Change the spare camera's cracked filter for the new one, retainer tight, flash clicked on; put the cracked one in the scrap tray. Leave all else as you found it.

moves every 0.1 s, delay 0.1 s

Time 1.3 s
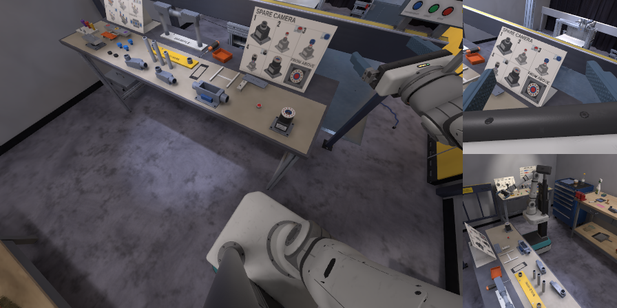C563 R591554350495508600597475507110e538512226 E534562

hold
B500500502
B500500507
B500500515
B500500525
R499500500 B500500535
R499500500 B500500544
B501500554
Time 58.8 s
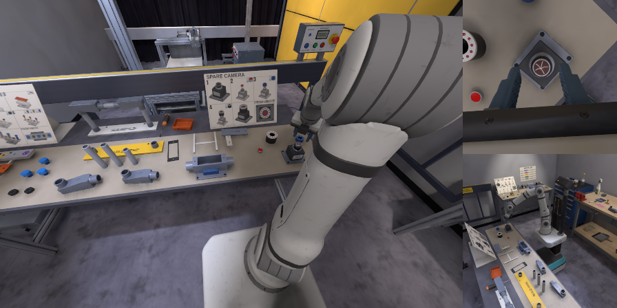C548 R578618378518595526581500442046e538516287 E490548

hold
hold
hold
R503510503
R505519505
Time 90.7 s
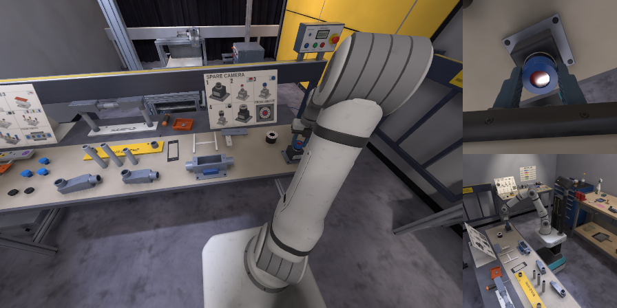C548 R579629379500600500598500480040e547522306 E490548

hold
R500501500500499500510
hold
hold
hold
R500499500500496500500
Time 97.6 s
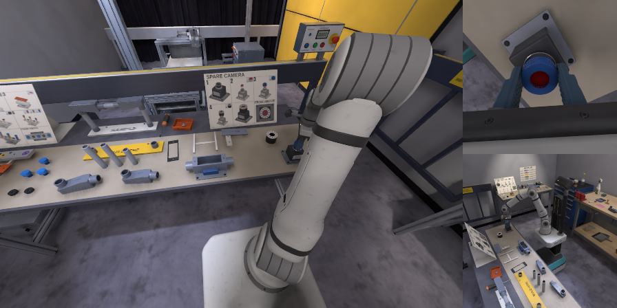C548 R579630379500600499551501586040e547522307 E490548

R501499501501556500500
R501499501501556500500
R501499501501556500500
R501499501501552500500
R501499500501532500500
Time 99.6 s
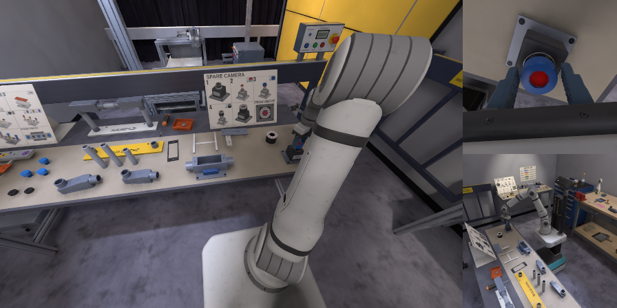C548 R579630379500600500572500570050e547522306 E490548

R500500499500455499500
R500500500500455499500
R500500500500458500500
R501500500500474500500
R500500500500491500500
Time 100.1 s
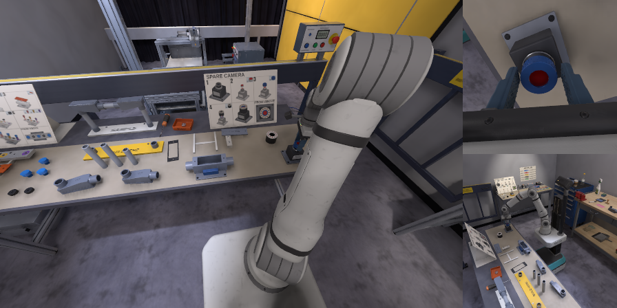C548 R579630379500600500506500600050e547522306 E490548

hold
R500500500500500500480
hold
hold
R500499501500500500500
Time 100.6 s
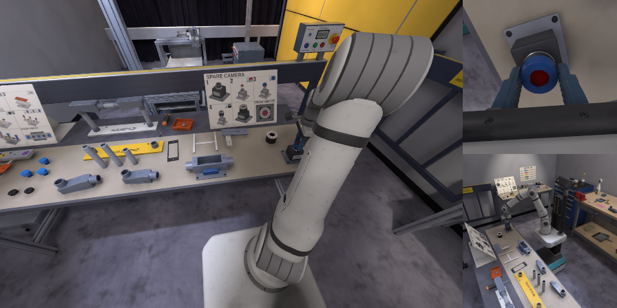C548 R579630379500600500505500600041e547522306 E490548

hold
hold
R500499501500519500500
R500499501500538500500
R500499501500545500500
R500499501500546500500
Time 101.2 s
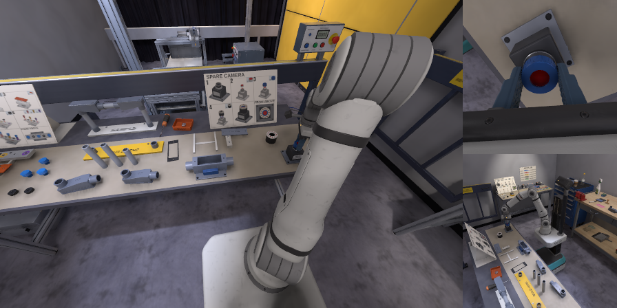C548 R579630379500600500540500592040e547522306 E490548

R500499501500546500500
R500499501500546501500
R500499501500546501500
R500499501500546500500
R500499501500546500500
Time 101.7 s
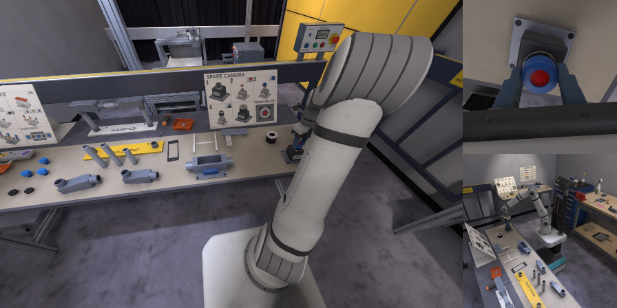C548 R579630379500600500595500531040e547522306 E490548

R500499502501544501500
R501499501501528500500
R500499499500511500500
hold
hold
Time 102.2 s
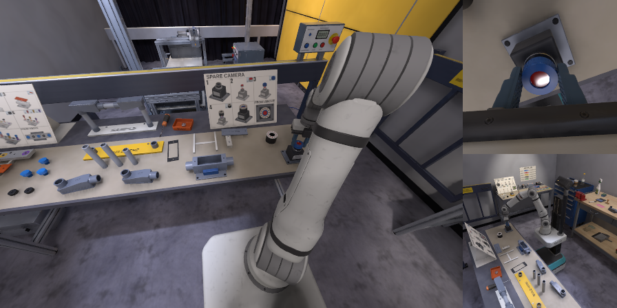C548 R579630379500600500598500482041e547522306 E490548

R500499500500501500500
R500499500500501500513
hold
hold
hold
R500498500
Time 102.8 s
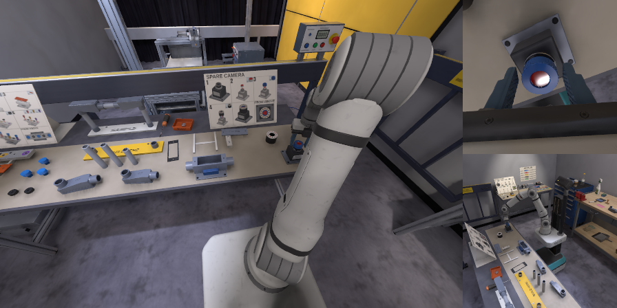C548 R579630379500600500598500481054e547522306 E490548

R500489499
R499478501501500500531
R491473509504497500500
R481474520508494500500
R472484530511492500500
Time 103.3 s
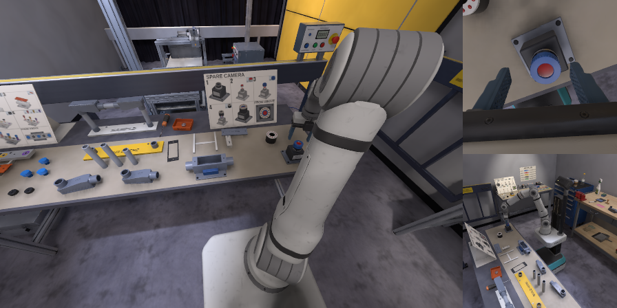C548 R575619384500600507599501485080e544520302 E490548

R466495535514491499500
R464503538515490499500
R466509537515490499500
R475521531511493499500
R484530523507496499500
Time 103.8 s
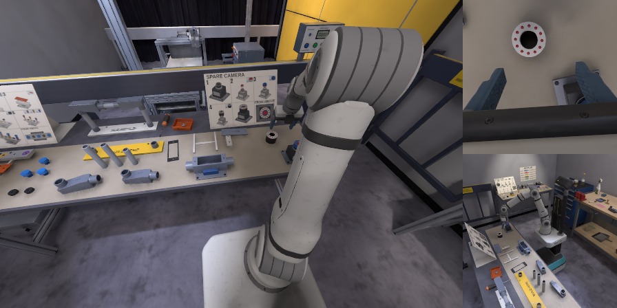C548 R558622403499595530600500502085e540521305 E490548

R492529513504498500500
R498521506
R500510501
R500504500
hold
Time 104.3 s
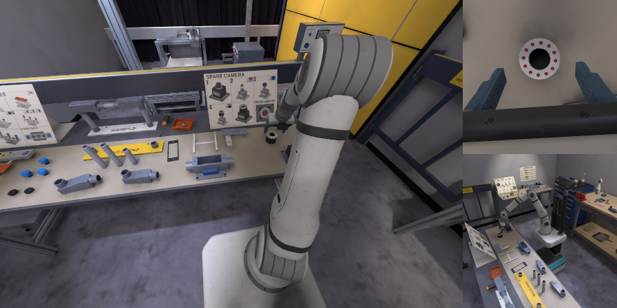C548 R556631406499594533600500504085e540524311 E490548

hold
R500510503
R500520507
R500528510
R500529509
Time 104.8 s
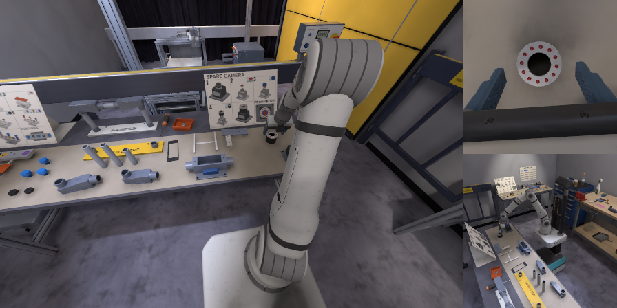C548 R556639409499594533600500504085e541526317 E490548

R499525507
R499517506
R500508503
hold
R500500500
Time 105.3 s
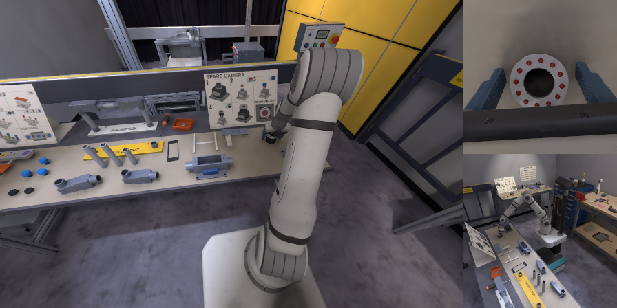C548 R556647411499594533600500504085e542530323 E490548

R500500500500500500460
R500500500500500500460
R500499500500500500460
R500499500500500500460
R500500500500500500460
R500500500500500500460
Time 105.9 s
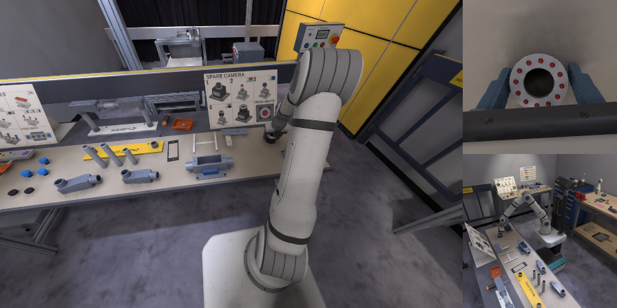C548 R556647411499594533600500504059e542530323 E490548

R500500500500500500490
R500500500500500500490
R500498500500500500490
R500490500
R500480500
R500476499
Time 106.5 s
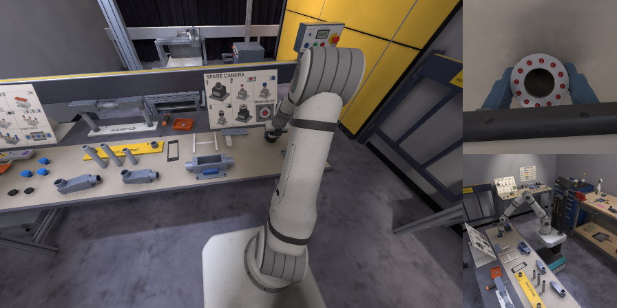C548 R556643411499594533600500504058e542529321 E490548

R500479499
R500487500
hold
hold
hold
R500490500
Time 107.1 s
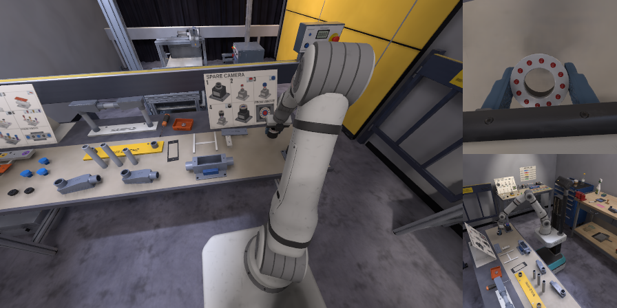C548 R556637411499594533600500504058e541527318 E490548

R500478499
R502467497500501500500
R505462493500502500500
R514467482500504500500
R522475471500506500500
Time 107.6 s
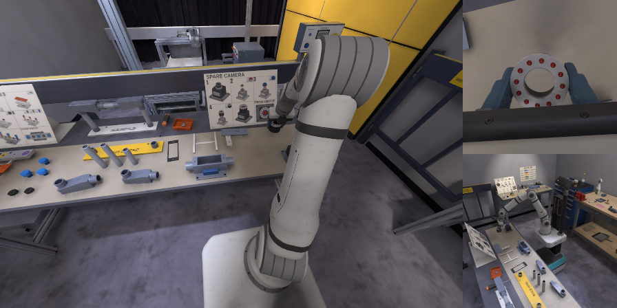C548 R557622409499594534600500502058e540522307 E490548

R528487464499508500500
R530497462499509500500
R530502462500509500500
R529502463500508499500
R524502468500507499500
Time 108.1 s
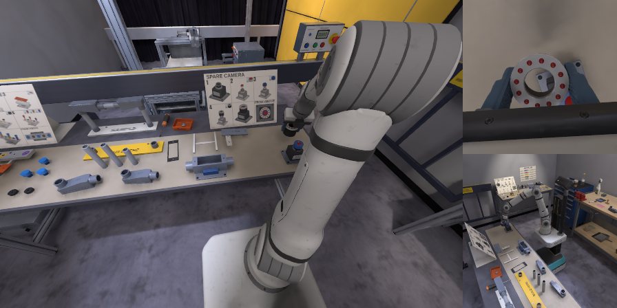C548 R573618389504594533599501486058e540517293 E490548

R518505476499505500500
R510509487499503500500
R504512496
R501512499
R500509500
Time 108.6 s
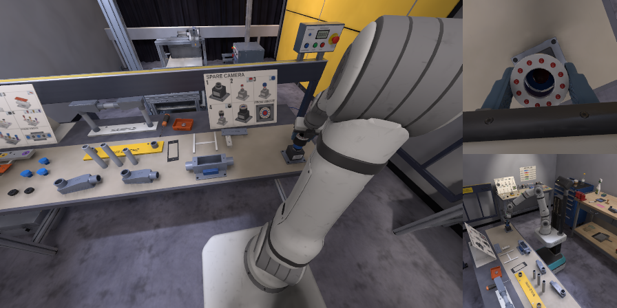C548 R579623381507594532598500480058e541517291 E490548

R500505500
hold
hold
hold
R500508500
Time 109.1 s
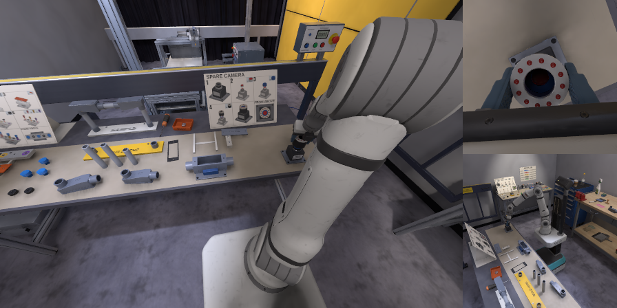C548 R579624381507594533598500480058e542517292 E490548

R500517500
R500519500
R500516500
R500514500
R500513500
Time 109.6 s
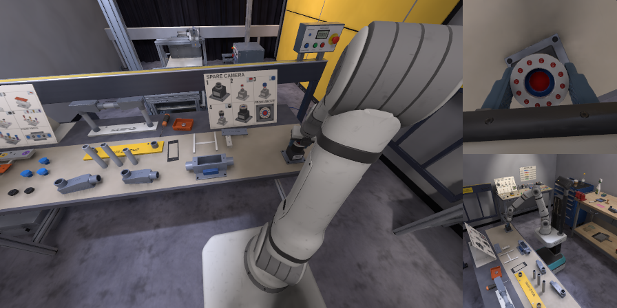C548 R579632381507594533598500480058e544518296 E490548

R501513500
hold
hold
R501507500
R501501500
R501499500
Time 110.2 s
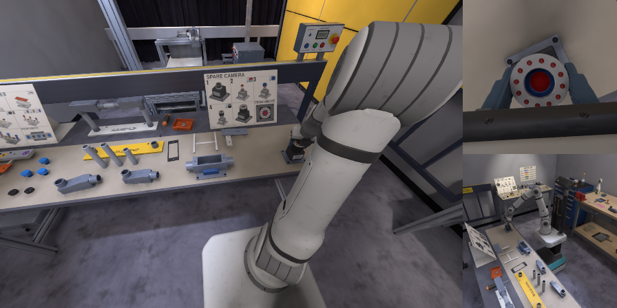C548 R579632381507594533598500480058e544518296 E490548

R501498500
R501497500
hold
hold
R501497500500500500516
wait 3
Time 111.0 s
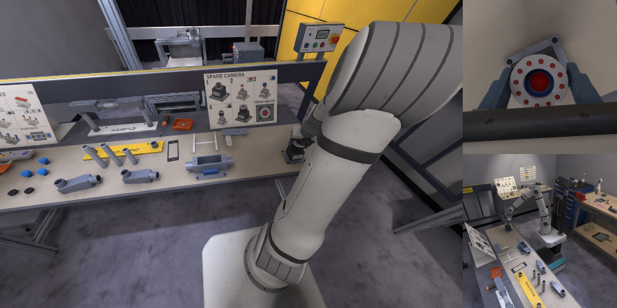C548 R579631381507594533598500480072e543518295 E490548

hold
hold
R499495499500500500536
R499487496
R498476492
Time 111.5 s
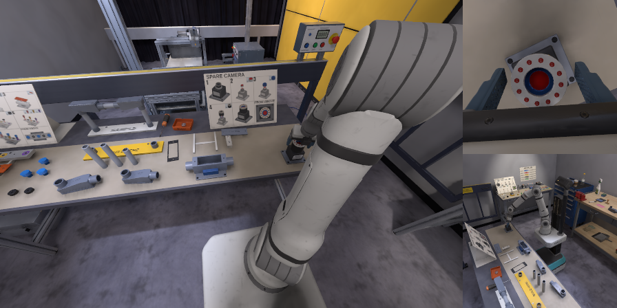C548 R579629380507594533598500480092e542518293 E490548

R498467489
R498463489
R498464490
R498470492
R498479494
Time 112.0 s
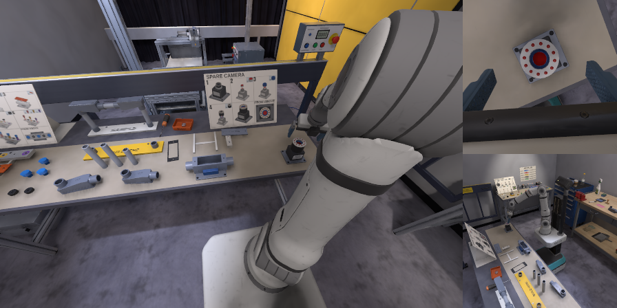C548 R578611375507594533598500480110e536515280 E490548

R499488496
hold
hold
hold
hold
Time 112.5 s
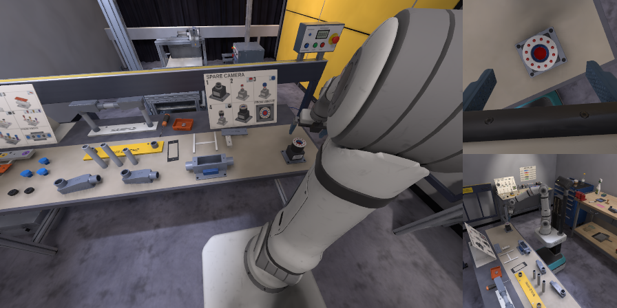C548 R578608374507594533598500480110e535515278 E490548

hold
hold
hold
hold
hold
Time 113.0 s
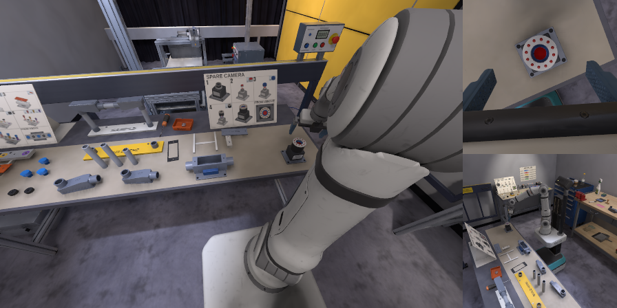C548 R578608374507594533598500480110e535515278 E490548

hold
hold
hold
hold
hold
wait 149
done
